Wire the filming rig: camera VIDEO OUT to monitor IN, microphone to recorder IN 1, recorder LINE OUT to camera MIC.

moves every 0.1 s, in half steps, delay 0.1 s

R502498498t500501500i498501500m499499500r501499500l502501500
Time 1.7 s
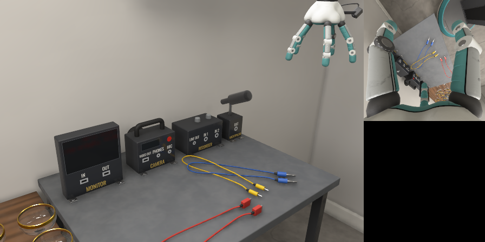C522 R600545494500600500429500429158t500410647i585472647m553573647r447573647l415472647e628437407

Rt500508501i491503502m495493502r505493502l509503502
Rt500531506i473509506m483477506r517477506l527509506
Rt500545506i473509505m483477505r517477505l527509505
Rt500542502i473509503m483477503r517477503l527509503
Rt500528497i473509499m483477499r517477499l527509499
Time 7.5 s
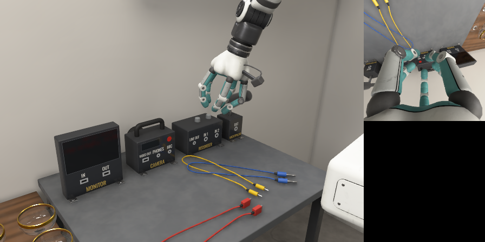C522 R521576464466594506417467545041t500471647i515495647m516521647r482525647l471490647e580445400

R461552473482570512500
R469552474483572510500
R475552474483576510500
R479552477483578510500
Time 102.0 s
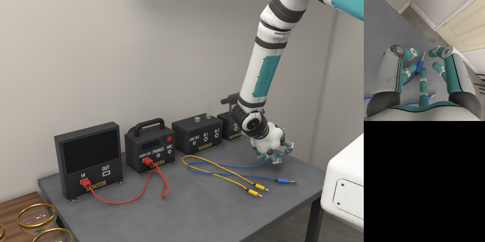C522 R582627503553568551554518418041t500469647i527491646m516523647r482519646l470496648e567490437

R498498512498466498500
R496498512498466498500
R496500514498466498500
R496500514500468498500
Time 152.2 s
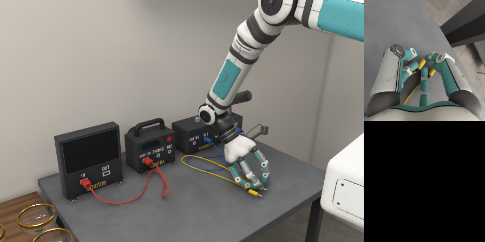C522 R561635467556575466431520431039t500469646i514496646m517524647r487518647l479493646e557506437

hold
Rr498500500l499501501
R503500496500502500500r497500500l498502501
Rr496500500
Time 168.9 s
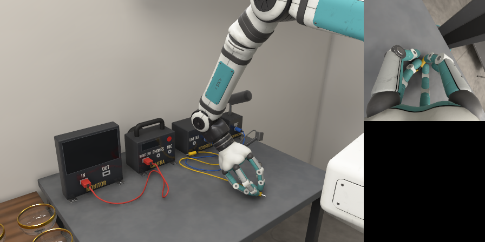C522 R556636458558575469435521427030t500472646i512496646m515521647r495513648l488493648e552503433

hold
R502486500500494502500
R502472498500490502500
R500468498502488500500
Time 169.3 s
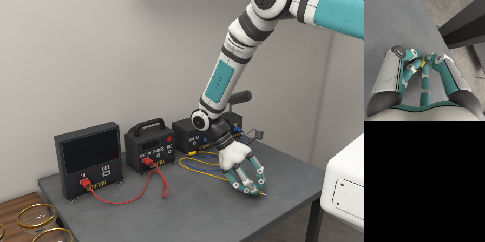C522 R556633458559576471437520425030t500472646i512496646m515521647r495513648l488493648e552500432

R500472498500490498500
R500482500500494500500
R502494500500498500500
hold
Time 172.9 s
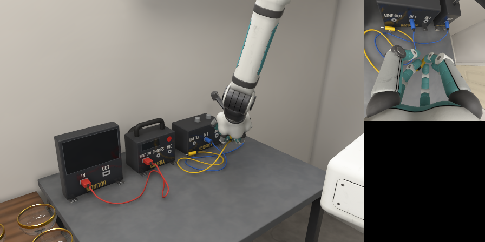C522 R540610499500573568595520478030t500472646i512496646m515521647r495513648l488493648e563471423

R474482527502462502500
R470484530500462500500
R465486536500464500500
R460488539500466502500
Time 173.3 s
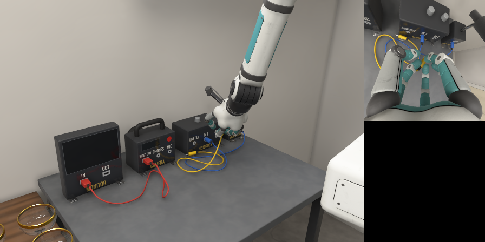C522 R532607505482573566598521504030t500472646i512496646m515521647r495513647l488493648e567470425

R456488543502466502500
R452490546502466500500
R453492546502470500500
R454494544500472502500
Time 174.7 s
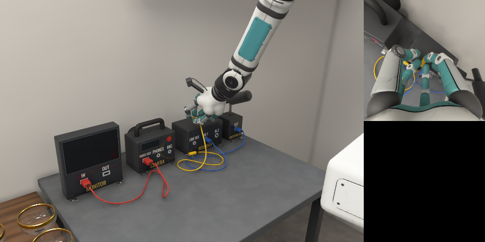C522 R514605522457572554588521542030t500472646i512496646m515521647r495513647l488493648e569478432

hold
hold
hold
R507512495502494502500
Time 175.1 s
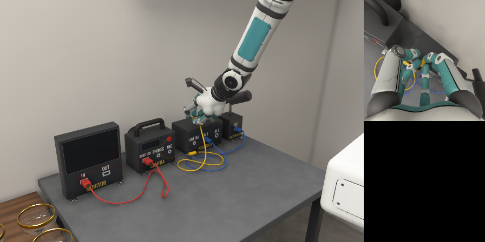C522 R514605522457572554588521542030t500472646i512496646m515521647r495513647l488493648e569478432

R509526491502488502500
R509532491500488500500
R505526495500492500500
R503518496
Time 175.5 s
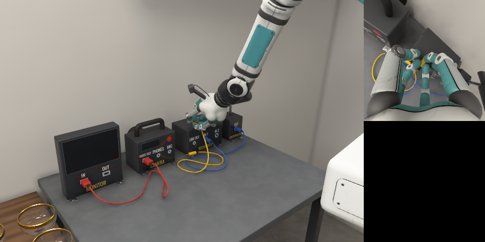C522 R515611520453572551585521548030t500472646i512496646m515521647r495513647l488493648e570482435

R502512498
R500508500r494501499l495503498
R498510502r488502499l488505499
Rr483502500l485508500
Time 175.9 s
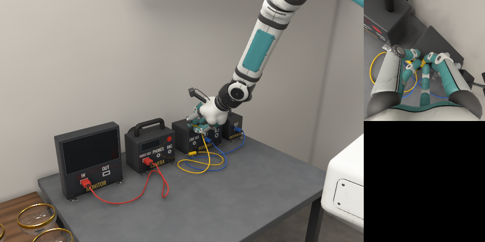C522 R515613520452571551585521549031t500472646i512496646m515521647r494514646l486492646e570484436

Ri500500501r481501500l485510500
Ri500501501r486497500l491511500
R502500498i498502501r503498500l504500500
Ri498503500r511498500l510495500
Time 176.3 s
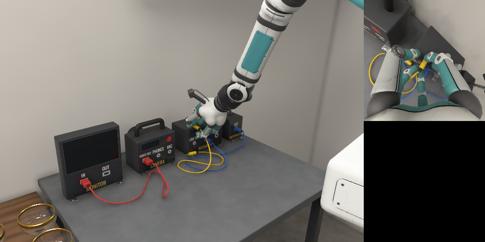C522 R515613520452571551585521549039t500471646i512496647m515521647r477515647l473501647e570485436

Ri497503499r513498500l511494500
Ri497503498l507496500
Ri497503497r509498499
Rt500502500i498501499m499499500r502500499l503500499
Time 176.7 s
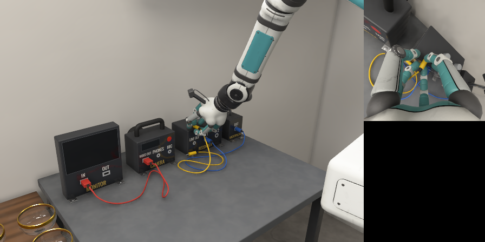C522 R515613521452571551585521549033t500471646i512496647m515521647r489515647l483495647e570485436

R502502498503502504500t500505500i498500499m497496500l504501499
R503504496509504509500t500508500i499500499m495493500l502500499
R504504497513504510500t500510500m494491500
R504504497513506510500t500506500m497495500
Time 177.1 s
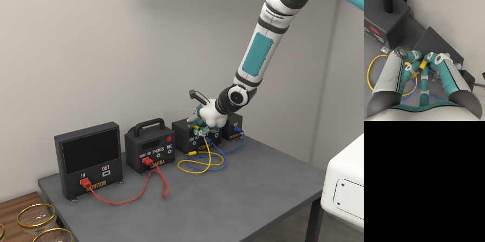C522 R515614520450566556584523548023t500479647i513495647m511516647r490515647l484494647e569486437

R504502499515506512500t500505500m497496500
R504502499515506512500t500503499i494502497m497496497r503496498l505502498
R506504497515506512500t500504497i491503495m495494495r505493496l508503496
R504502497515504512500t500504497i490504495m495494496r505493496l509504496
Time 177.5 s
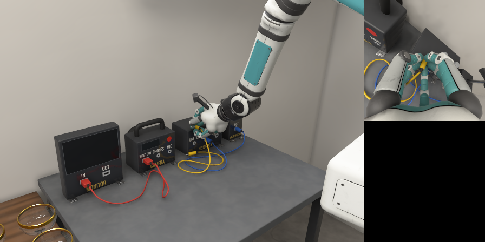C522 R515614520447555564584526547013t500485645i512495647m508510645r491513646l487495646e569489438

R503502496513504512500t500504498i489504494m496494497r505493496l508504496
R502502498511504510500t500504499i488505494m495494497r505493496l509504495
Rt500504498i487505492m495493495r505492495l510504494
Rt500504498i486506492m494493495r506491495l511505494
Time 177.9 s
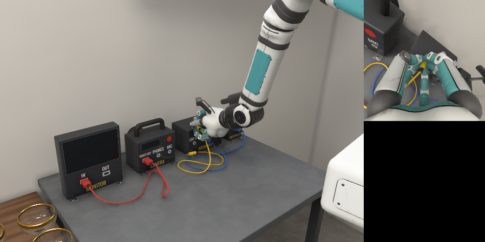C522 R515614520445547569584527547009t500487644i511495647m507509645r493511645l487495646e568492439

Rt500505497i485506491m493492494r506490494l513505493
Ri484507490m493491493r507490493l514505492
Rt500506497i483507489m492490493r507489492l515506491
Rt500507496i482507488m491490492r508488491l516506490
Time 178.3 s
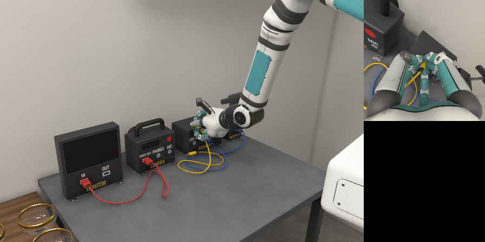C522 R515614520445547569584527547008t500488644i511495647m507508644r493511645l488495646e568492439

R502498500i481508487m491489491r508487491l517506489
Rt500508495i479508486m490488490r509486490l518507488
R502498498i479508485r510486489l519507487
R507494491t500510494i478509484m489486488r511484488l520508486
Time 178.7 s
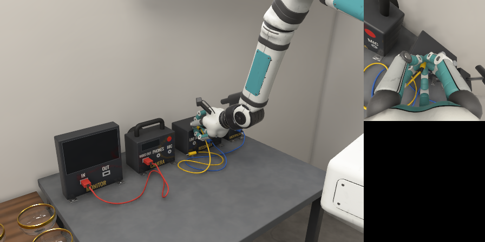C522 R515614520445547569584527547007t500488644i511495647m507508644r493511645l488495645e568492439

R517492480t500511494i477509484m488485488l521508486
R531492464t500511493i476509483m487485487r511483487l521508485
R539494447502500502500t500512493i475509482m487484486r512482486l522508485
R531502432503500504500
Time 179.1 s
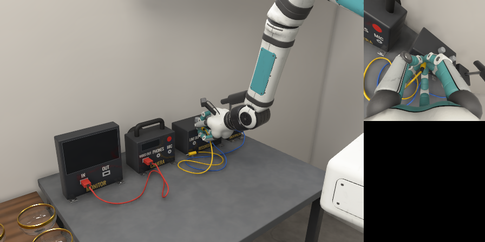C522 R521613513445547570584528547006t500489644i510495646m507508644r494510644l489495645e570488438

R514508423507500505500
R479516418513500510500
R448524420518500515500
R429530426520500515500
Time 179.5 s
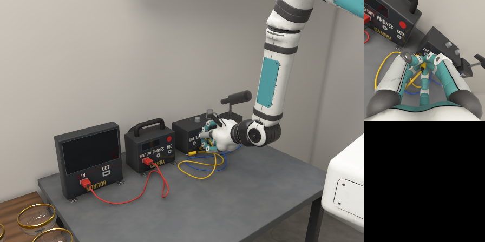C522 R518616497442537573582529550006t500489644i510495647m507508644r494510644l489495645e562493436

R428534438518500515500
R436540467515500510500
R450546499509500507500
R467540518
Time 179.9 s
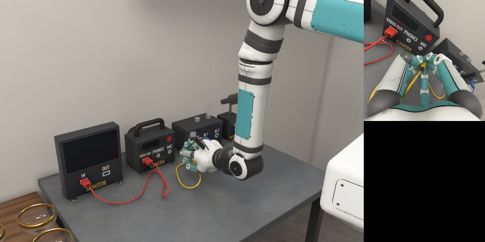C522 R503625489440524577580530553006t500489644i510495647m507508644r494510644l489495645e549509432

R481530520
R492514513
hold
hold
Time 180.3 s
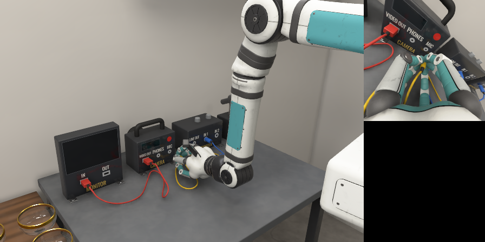C522 R501629492440524577579530553006t500489644i510495647m507508644r494510644l489495645e548514432

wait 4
R502498500
hold
hold
hold
R495498509498496498500
R487500519497492496500
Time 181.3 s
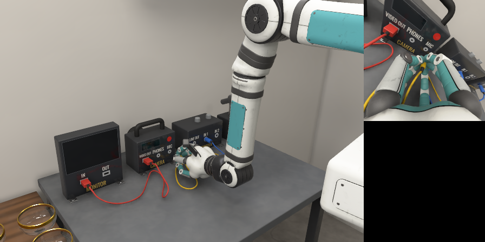C522 R500629493439524576579530554006t500489644i510495647m507508644r494510644l489495645e549513432

R485500524495490493500
R485500522495492495500
R488498517
R493498509
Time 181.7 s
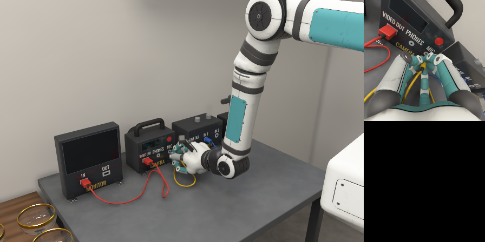C522 R496630498436529572577529557006t500489644i510495647m507508644r494510644l489495645e551513434

R495498507
R497496506
R497496506
hold
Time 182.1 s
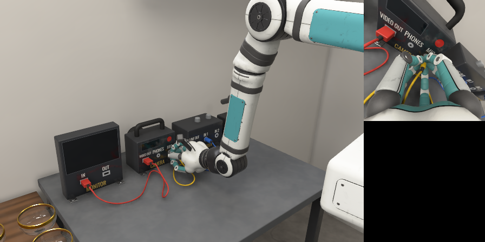C522 R496630498436529572577529557006t500489644i510496647m507507644r494510644l489495645e551513434

hold
R500496502
hold
R497496508
R492496511
R490496515
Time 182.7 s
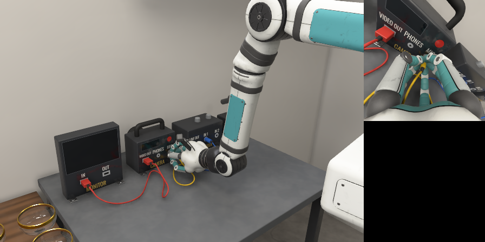C522 R495630499436529572577529557006t500489644i510496647m507507644r494510644l489495645e551513434

R488496517
R485496520
R483496524
hold
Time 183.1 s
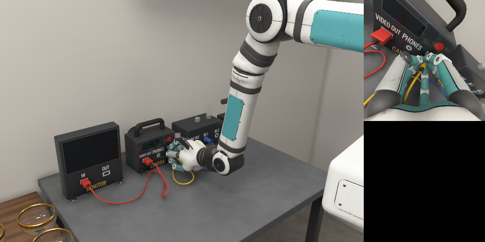C522 R494630501436529571577529557006t500489644i510496646m507507644r494510644l489495645e551514434

R490496517
R490496517502500500500
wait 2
R497496506
R504496497
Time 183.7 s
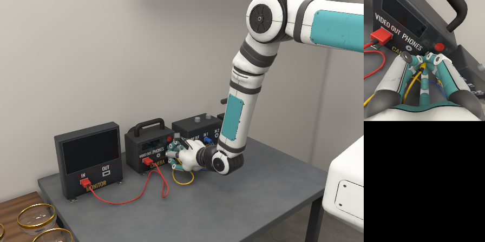C522 R494630501436529572577529557006t500489644i510496646m507507644r494510644l489495645e551514434

R506496497
hold
hold
Rt500509494i481507487m490488490r509486490l517507488
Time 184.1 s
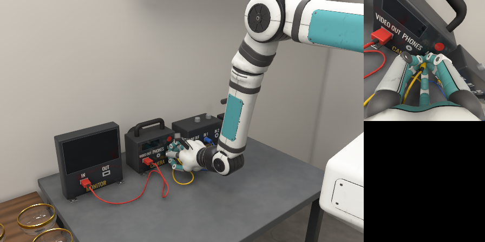C522 R494630500436529572577529557006t500489644i510496646m507507644r494510644l489495645e551513434

Rt500503498i493503496m496496497r503495497l506503497
Rt500499500i501500500m501500500r500501500l499500500
hold
R502498498m500501499r500500499l500500499
Rt500499499i500500499m500501499r500500499l500500499
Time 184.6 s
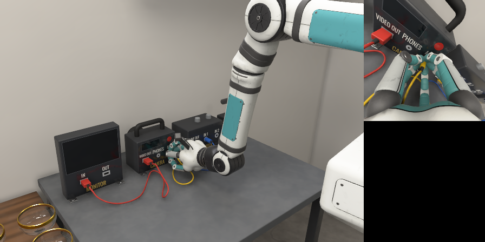C522 R494630500436528572577529557010t500487644i512495647m508508644r493512645l486494646e551513434

Rt500497499i502499499m502503499r498502499l498500499
Rt500492501i508498500m504507501r495506501l493498500
Rt500488502i513496500m507510502r492510501l488497500
Rt500488503i514496501m507511503r492510502l488497501
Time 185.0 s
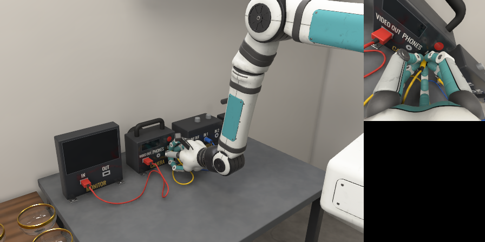C522 R494630500436529572577529557024t500479645i518494646m511514644r489517645l481492646e551513434

Ri510497500m506508502r495506501
Rm503505501r497503501
Rt500498500i505499500
Ri505499501m501502500
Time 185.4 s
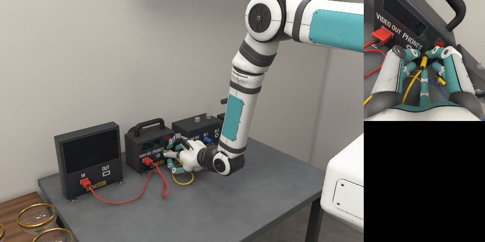C522 R494630500436529572577529557041t500471647i526491645m517523646r483523646l472490647e551513434

hold
Ri505499502
R502496498
R507494491496504497500
R514490484493508495500
R519474476487510492500i500500501
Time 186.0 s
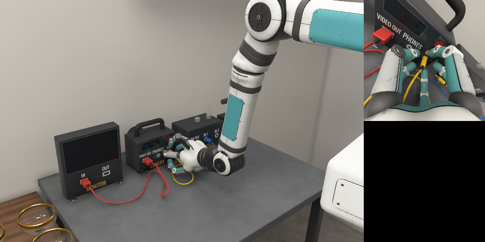C522 R495629499438530572578529555042t500471646i530490647m517524646r483523646l472490647e550510433

R524458471481508487500i498501500
R532440474478504483500
R542434475474502480500i498501499
R561440482473500478500
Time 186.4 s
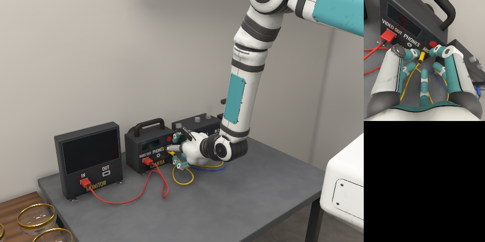C522 R501620493445546570584527547042t500471646i529491647m517524646r483523646l472490647e553489428

R578456488473498478500
R587482499476494481500
R587502510482490485500
R585518515485486488500
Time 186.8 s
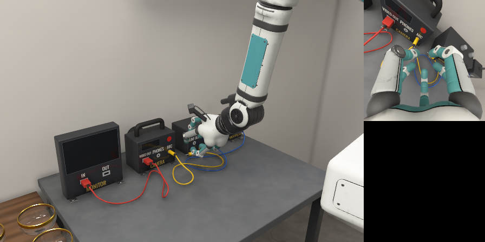C522 R517614491452565558586523545042t500471646i528491647m517524646r483523646l472490647e566476429

R579522517487486488500
R563520514491488491500
R545514510493492495500
R524506505496496497500
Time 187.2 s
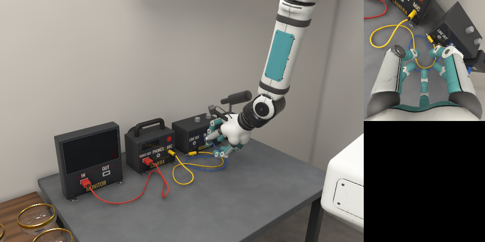C522 R532619494452573548583521552042t500471646i528491647m517524646r483523646l472490647e576476434

hold
hold
hold
hold
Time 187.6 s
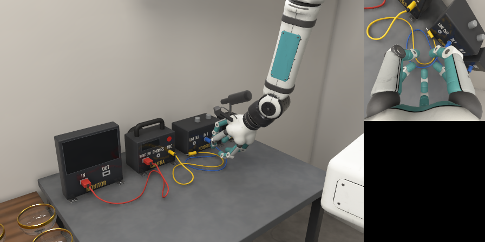C522 R534619495452574547583521552042t500471646i528491647m517524646r483523646l472490647e576476434

hold
R500498498
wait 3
R498500500503492496500t500503500i497501500m498498500r502498500l503502500
R494500499505482493500t500507500i493502500m496495500r504495500l506503500
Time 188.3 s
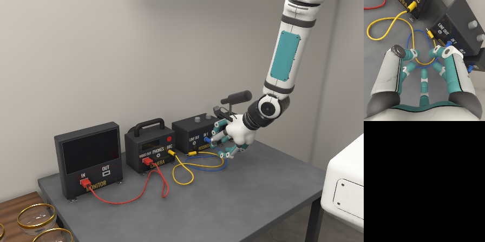C522 R533619495452574546582520554041t500472646i527491647m517523646r483523646l473491647e576477434

R492500501507474491500t500507500i495501500m494492500r504495500l507503500
R490500503510466487500i495501500m497496500
R487500504512462485500t500504500i495501500m497496500r503496500l505501500
R487500504512460483500t500505498i493502497m496494497r504494497l507502497
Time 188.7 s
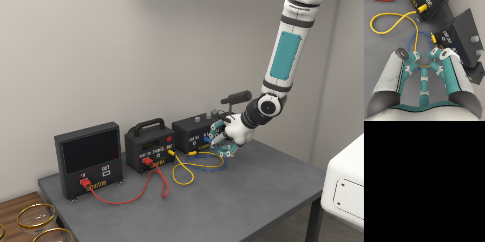C522 R530620495448576540568508573027t500479646i521493647m513517647r487518646l479494647e577478435

R487500504512460483500t500518490i475508485m485479485r515479485l524508485
R488500502512460483500t500501500i499501500m500499500r500499500l501500500
R488500502512460483500t500507496i489504494m494492494r506491494l511503494
R487500504512460483500t500493504i508498505m505507505r495507505l492498505
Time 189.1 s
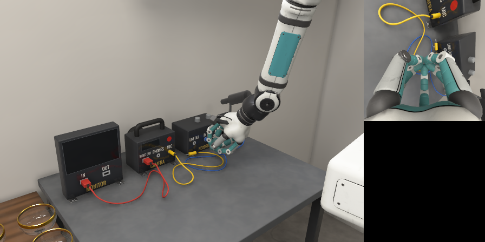C522 R527620496447579531543493590010t500486644i512496643m507510643r493510643l489496643e576479436

R485500504512460485500l493498504
R485502504512460485500
R486506502510460483500m502503502
R486508502510460483500
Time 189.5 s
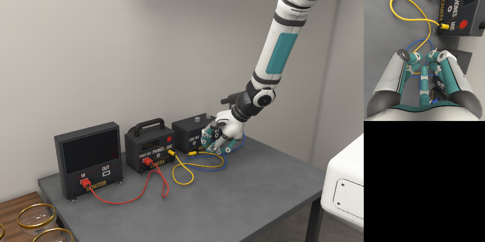C522 R524621497449583523514482597021t500481646i517494646m511515646r489515646l483494647e575481436

R483510504512462485500
R483514504512462485500
R484514502510462485500
R483514504510464485500
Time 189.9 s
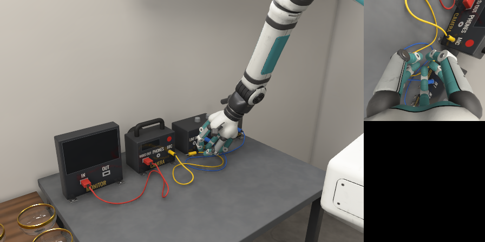C522 R521625498453587515483474595022t500481646i518494646m511515647r489515646l482494647e572484437

R483514504512464485500
R486514502512462485500
R486512502512464485500
R486514502510466485500
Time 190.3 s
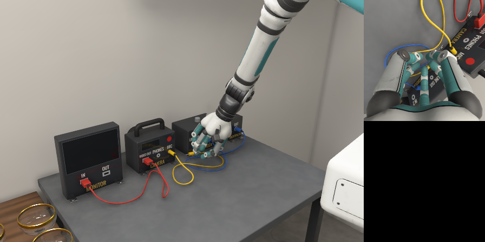C522 R517628499459591511455470584022t500481646i518494646m511515647r489515646l482494647e569489438

R488510502508474489500
R494506501505482493500
R498500500
hold
